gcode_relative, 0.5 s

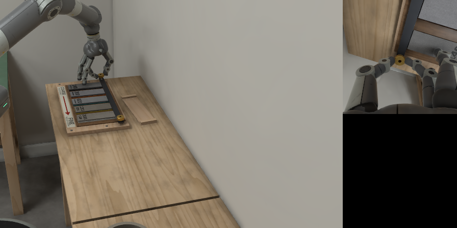R 396 622 64, 12 8 -99, -81 -58 -14, 24, tips 0 -25 175, 30 95 176, 0 22 178, -30 95 176. Base. Camera 870 -1307 911, -6 88 -47, 100 9 4

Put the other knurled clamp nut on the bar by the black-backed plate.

G91 G1 X1.3 Y0.7 Z-2.0 A0.0 B0.0 C0.0 S8.6
